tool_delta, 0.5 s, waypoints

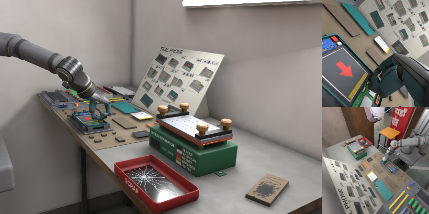R -196 330 988, 0 100 0, 82 0 57, 0, tips 14 34 90, 16 43 91, 5 37 62. Base. Camera 353, 1 26 96, 100 -4 0

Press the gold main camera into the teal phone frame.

R500500511500500499501t503513491i503487491m500500495 B500500500
